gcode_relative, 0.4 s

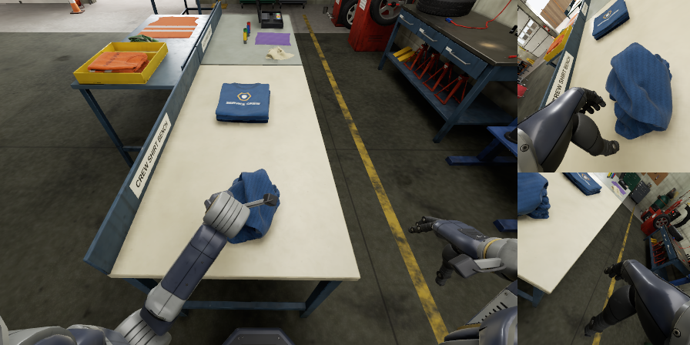R 306 -387 195, 0 0 -100, 100 0 0, 96, tips 15 -12 123, 21 106 124, 4 106 125, -13 107 122, -28 104 102. L 435 83 126, -1 0 -100, -94 -33 1, 71, tips 15 -4 124, 21 -89 126, 4 -90 125, -12 -89 122, -28 -92 108. Base. Head 0 49. Camera 110 -1 699, 66 0 -75, 0 -100 0

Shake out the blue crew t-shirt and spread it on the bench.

T2 G91 G1 X9.5 Y1.9 Z-30.5 A0.1 B-0.2 C10.2 S58.2
T2 M100 (thumb) -0.1 -5.4 0.3
T2 M100 (index) -0.1 7.4 -0.8
T2 M100 (middle) 0.0 8.0 0.1
T2 M100 (ring) 0.0 4.2 0.1
T2 M100 (little) -0.4 3.6 0.7
